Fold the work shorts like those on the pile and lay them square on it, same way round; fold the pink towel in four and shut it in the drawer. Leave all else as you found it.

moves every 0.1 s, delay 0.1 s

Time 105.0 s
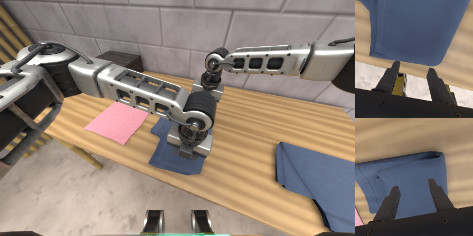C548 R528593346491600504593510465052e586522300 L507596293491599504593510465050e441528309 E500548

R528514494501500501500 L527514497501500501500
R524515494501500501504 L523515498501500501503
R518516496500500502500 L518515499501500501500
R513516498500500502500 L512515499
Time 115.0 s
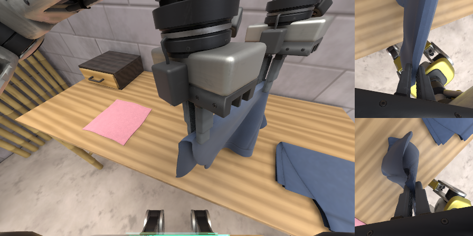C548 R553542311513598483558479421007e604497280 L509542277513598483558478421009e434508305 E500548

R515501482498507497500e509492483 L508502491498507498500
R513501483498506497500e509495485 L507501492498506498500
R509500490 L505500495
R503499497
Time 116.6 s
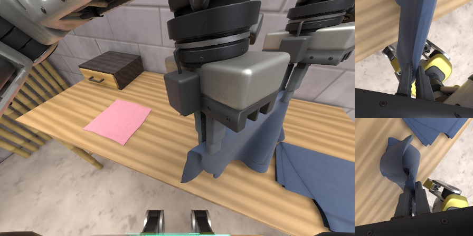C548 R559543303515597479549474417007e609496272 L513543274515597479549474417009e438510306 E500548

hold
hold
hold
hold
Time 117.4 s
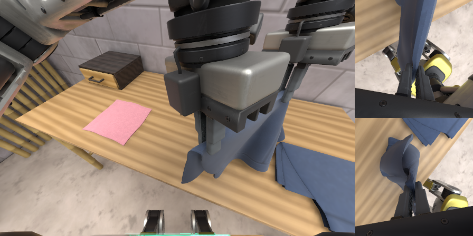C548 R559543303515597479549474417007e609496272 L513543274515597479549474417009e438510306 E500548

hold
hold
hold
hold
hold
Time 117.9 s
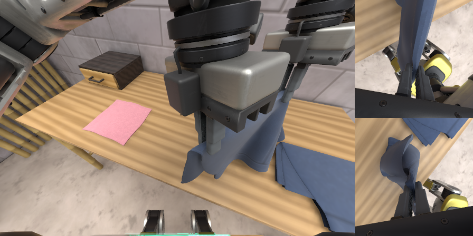C548 R559543303515597479549474417007e609496272 L513543274515597479549474417009e438510306 E500548

hold
hold
hold
hold
hold
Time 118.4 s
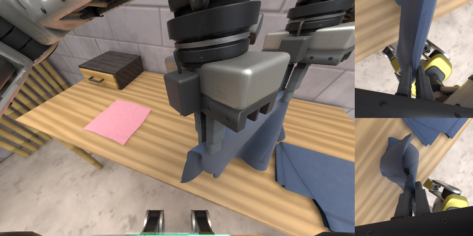C548 R559543303515597479549474417007e609496272 L513543274515597479549474417009e438510306 E500548

hold
hold
hold
hold
hold
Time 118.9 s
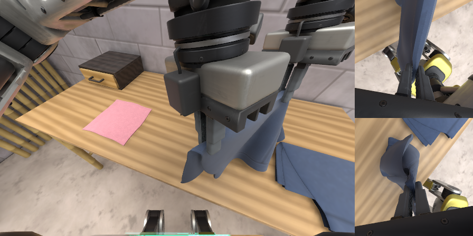C548 R559543303515597479549474417007e609496272 L513543274515597479549474417009e438510306 E500548

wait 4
B500500497
B500500492
B500500485
B500500478
B500500472
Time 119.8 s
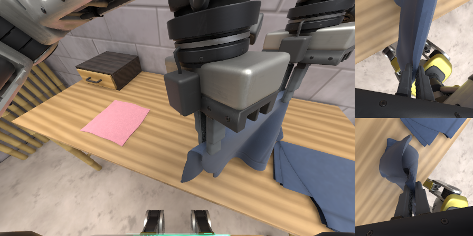C548 R559543303515597479549474417007e609496272 L513543274515597479549474417009e438510306 E500548

R501500500 L500500500500501500500 B500500465
B500500459
B500500453
B500500447
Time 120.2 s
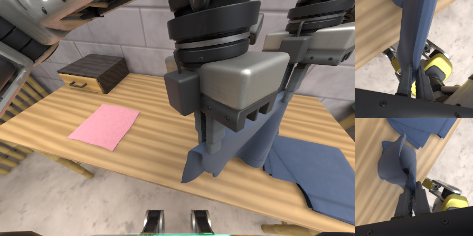C548 R559543303515597479549474417007e609496272 L513543274515597479548474416008e438510306 E500548

L500500499 B500500441
R501499500 B500500437
B500500433
B500500428
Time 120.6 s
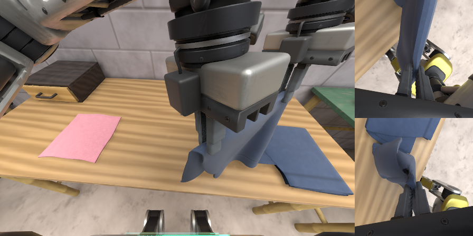C548 R560543303515597479549474417007e609496272 L513543273515597479548474416008e438510306 E500548

B500500424
B500500421
R500499499 B500500419
B500500417
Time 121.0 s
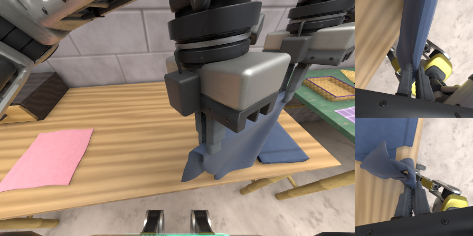C548 R560543303515597479549475417007e609496272 L513543273515597479548474416008e438510306 E500548

B500500415
B500500414
B500500414
B500500414
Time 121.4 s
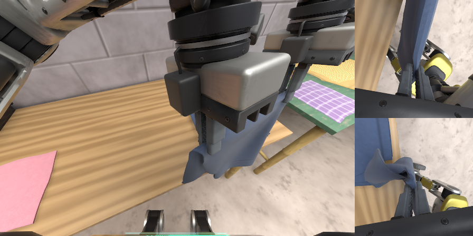C548 R560543303515597479549475417007e609496272 L513543273515597479548474416008e438510306 E500548

B500500414
B500500415
B500500417
R500500500500500500490 B500500420
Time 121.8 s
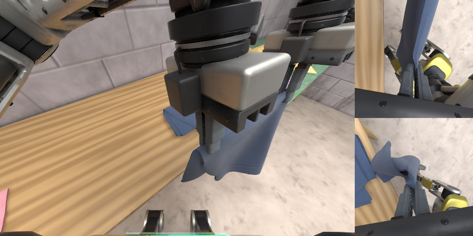C548 R560543303515597479549475416006e609496272 L513543273515597479548474416004e438510306 E500548

B500500423
B500500426
R500499500 B500500430
B500500434
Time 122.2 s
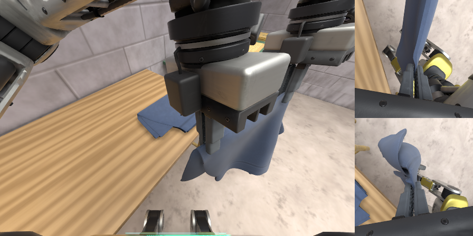C548 R560543303514597479549475417004e610496272 L513543273515597479548474416004e438510306 E500548

B500500438
B500500443
B500500449
B500500455
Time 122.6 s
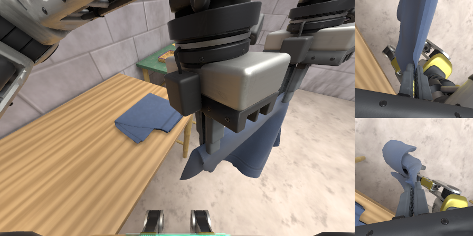C548 R560543303514597479549475417004e610496272 L513543273515597479548474416004e438510306 E500548

R499499501 B500500461
B500500467
B500500474
B500500481
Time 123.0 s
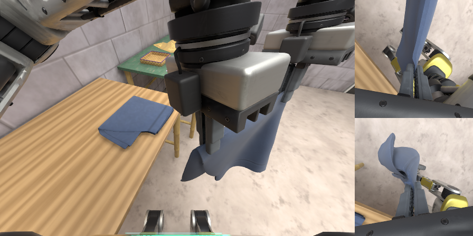C548 R559543303514597479549475417004e609496272 L513543273515597479548474416004e438510306 E500548

B500500487
hold
hold
B501500501
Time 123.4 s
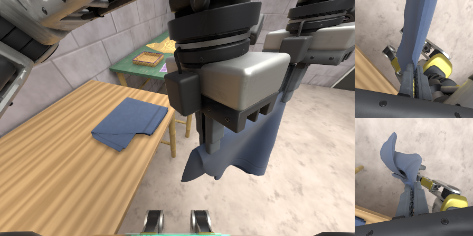C548 R559543303514597479549475417004e609496272 L513543273515597479548474416004e438510306 E500548

B503500500
B504500500
R500500501 B505500500
B506500500
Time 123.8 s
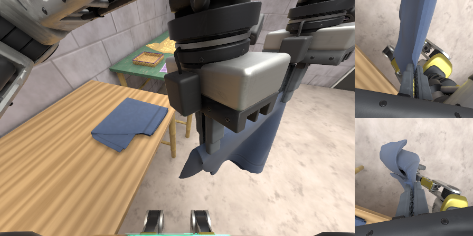C548 R559543303514597479549475417004e609496272 L513543273515597479548474416004e438510306 E500548

B507500499
B508500499
B509500500
B509500500
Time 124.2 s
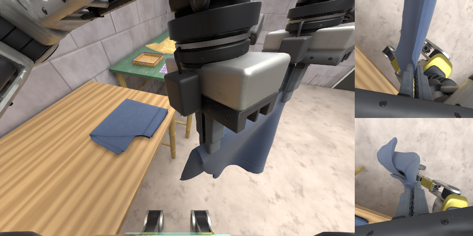C548 R559543303514597479549475417004e609496272 L513543273515597479548474416004e438510306 E500548

B510500500
R500499500 B510500500
B511500500
B511500500
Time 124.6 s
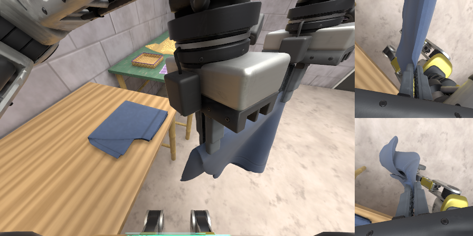C548 R559543303514597479549475417004e609496272 L513543273515597479548474416004e438510306 E500548

B511500500
B510500500
B510500500
B510500500
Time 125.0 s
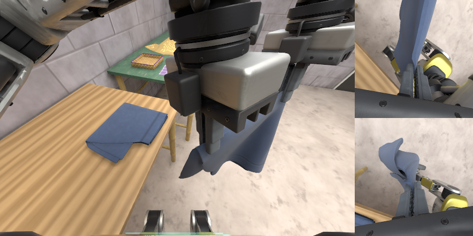C548 R559543303514597479549474417004e609496272 L513543273515597479548474416004e438510306 E500548

B510500500
B509500500
B508500500
B507500500
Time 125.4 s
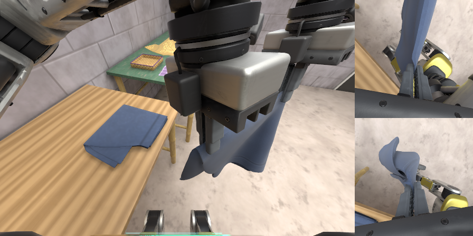C548 R559543303514597479549474417004e609496272 L513543273515597479548474416004e438510306 E500548

B506500500
B506500500
B505500500
hold
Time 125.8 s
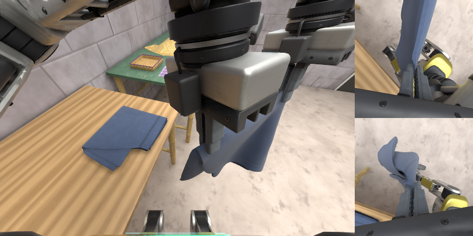C548 R559543303514597479549475417004e609496272 L513543273515597479548474416004e438510306 E500548

B501500500
hold
hold
R500500500
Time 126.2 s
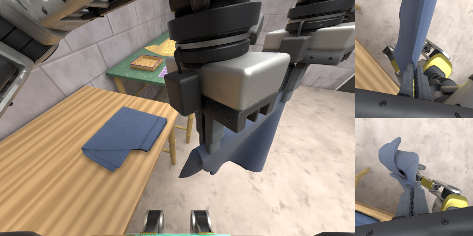C548 R559543303514597479549475417004e609496272 L513543273515597479548474416004e438510306 E500548

hold
hold
hold
hold
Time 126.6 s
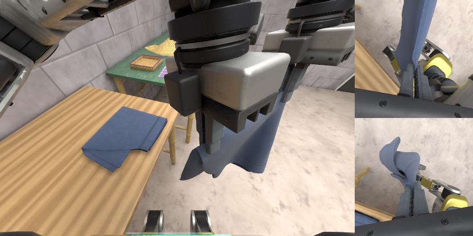C548 R559543303514597479549475417004e609496272 L513543273515597479548474416004e438510306 E500548

hold
hold
hold
hold
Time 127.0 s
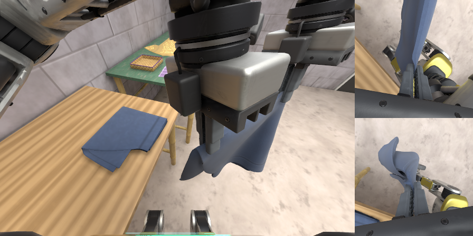C548 R559543303514597479549475417004e609496272 L513543273515597479548474416004e438510306 E500548

hold
R500500500
hold
hold
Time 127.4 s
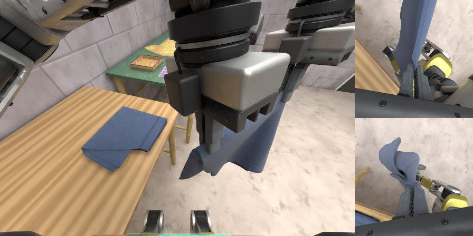C548 R559543303514597479549475417004e609496272 L513543273515597479548474416004e438510306 E500548

hold
hold
hold
hold
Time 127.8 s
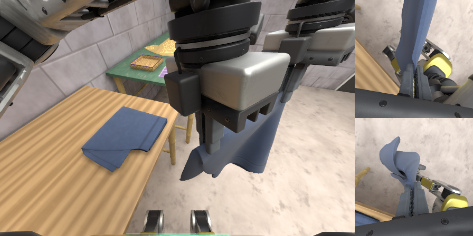C548 R559543303514597479549475417004e609496272 L513543273515597479548474416004e438510306 E500548

hold
hold
hold
hold
B500500502
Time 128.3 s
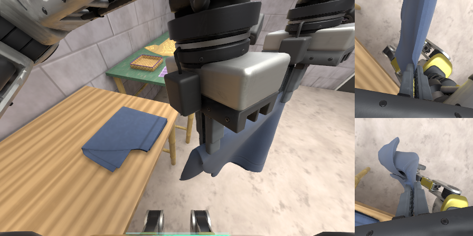C548 R559543303514597479549475417004e609496272 L513543273515597479548474416004e438510306 E500548

B500500506
B500500510
B500500513
B500500514
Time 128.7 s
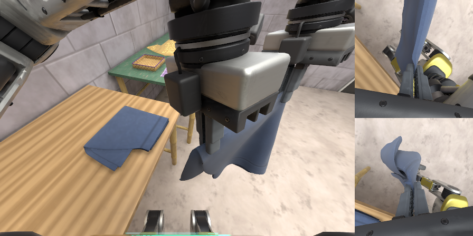C548 R559543303514597479549475417004e610496272 L513543273515597479548474416004e439510306 E500548

B500500514
B500500512
B500500508
hold
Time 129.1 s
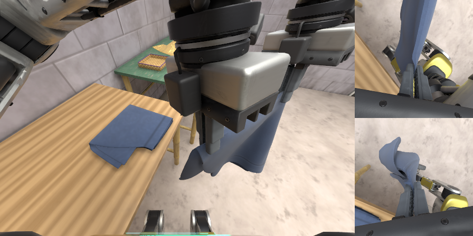C548 R559543303514597479549474417004e609496272 L513543273515597479548474416004e439510306 E500548

hold
hold
hold
hold
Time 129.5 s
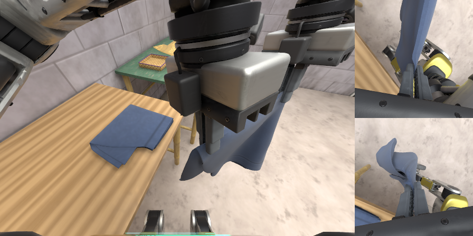C548 R559543303514597479549475417004e609496272 L513543273515597479548474416004e438510306 E500548

hold
hold
hold
hold
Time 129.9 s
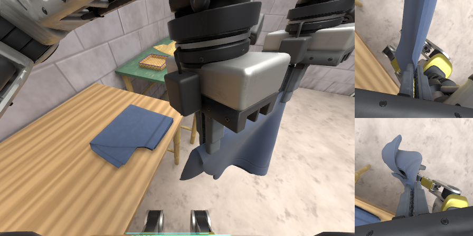C548 R559543303514597479549475417004e609496272 L513543273515597479548474416004e438510306 E500548

hold
hold
hold
hold
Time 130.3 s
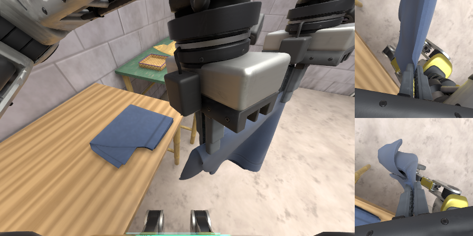C548 R559543303514597479549475417004e609496272 L513543273515597479548474416004e438510306 E500548

hold
hold
hold
hold
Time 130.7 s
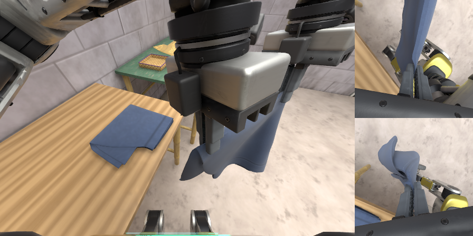C548 R559543303514597479549475417004e609496272 L513543273515597479548474416004e438510306 E500548

hold
hold
hold
hold
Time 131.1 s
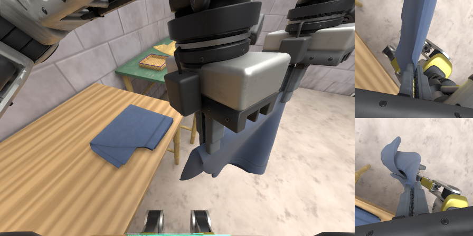C548 R559543303514597479549475417004e609496272 L513543273515597479548474416004e438510306 E500548

hold
hold
hold
hold
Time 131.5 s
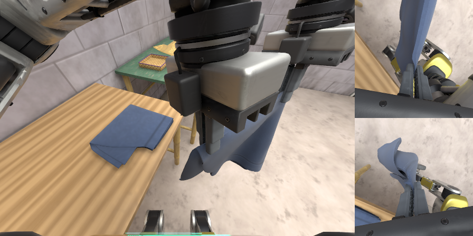C548 R559543303514597479549475417004e609496272 L513543273515597479548474416004e438510306 E500548

hold
hold
hold
hold
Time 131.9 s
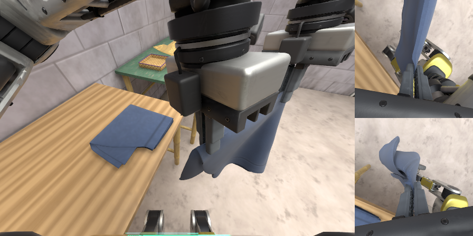C548 R559543303514597479549475417004e609496272 L513543273515597479548474416004e438510306 E500548

hold
hold
hold
hold
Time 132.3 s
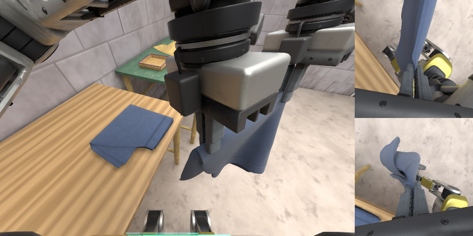C548 R559543303514597479549475417004e609496272 L513543273515597479548474416004e438510306 E500548

hold
hold
hold
hold
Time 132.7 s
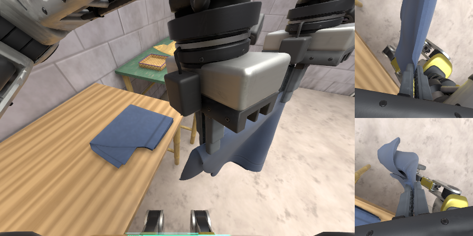C548 R559543303514597479549475417004e609496272 L513543273515597479548474416004e438510306 E500548

hold
hold
hold
hold
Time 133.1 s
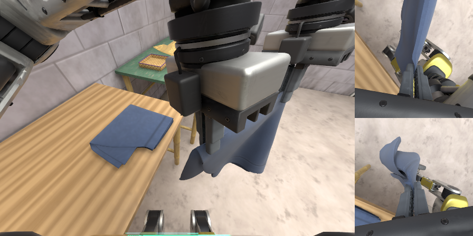C548 R559543303514597479549475417004e609496272 L513543273515597479548474416004e438510306 E500548

hold
hold
hold
hold
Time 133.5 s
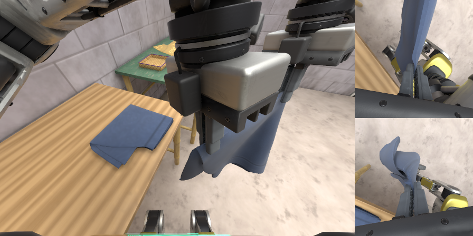C548 R559543303514597479549475417004e609496272 L513543273515597479548474416004e438510306 E500548

hold
hold
hold
hold
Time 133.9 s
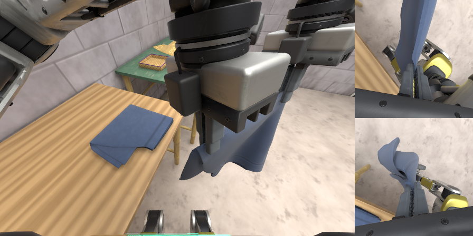C548 R559543303514597479549475417004e609496272 L513543273515597479548474416004e438510306 E500548

hold
hold
hold
hold
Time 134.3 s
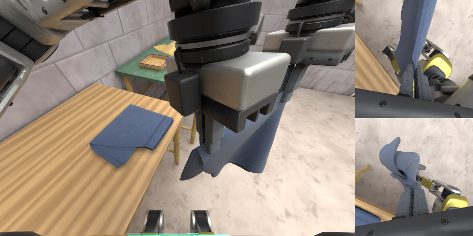C548 R559543303514597479549475417004e609496272 L513543273515597479548474416004e438510306 E500548

hold
hold
hold
hold
hold
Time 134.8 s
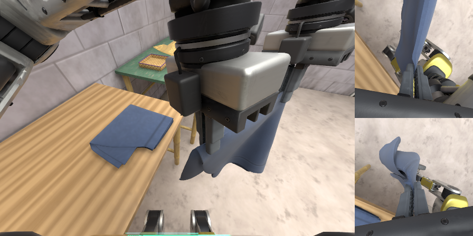C548 R559543303514597479549475417004e609496272 L513543273515597479548474416004e438510306 E500548

hold
hold
hold
hold
hold
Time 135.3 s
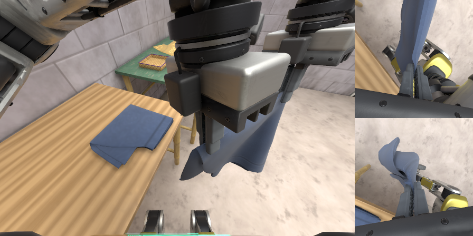C548 R559543303514597479549475417004e609496272 L513543273515597479548474416004e438510306 E500548

hold
hold
hold
hold
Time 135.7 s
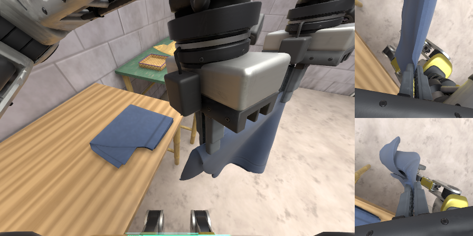C548 R559543303514597479549475417004e609496272 L513543273515597479548474416004e438510306 E500548

hold
hold
hold
hold
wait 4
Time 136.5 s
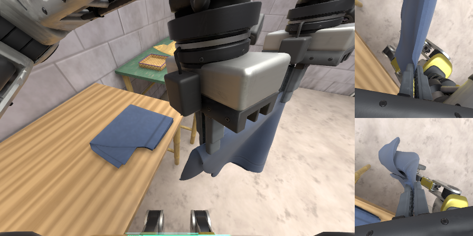C548 R559543303514597479549475417004e609496272 L513543273515597479548474416004e438510306 E500548

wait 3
R500496500e500496500 L500496500e500497500
R500489500e500489500 L500489500e500489500
R499481500e500482500 L499481500e500481500
R499475500e499478500 L499476500e500477500
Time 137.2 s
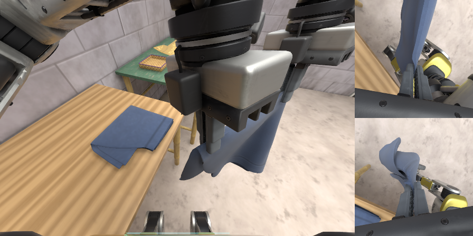C548 R559543303514597479549475417004e609497272 L513543273515597479548474416004e438511306 E500548

R499473500e499477500 L499473500e500476499
R500475500e499478500 L500476500e501478500
R500500500 L500499501
hold
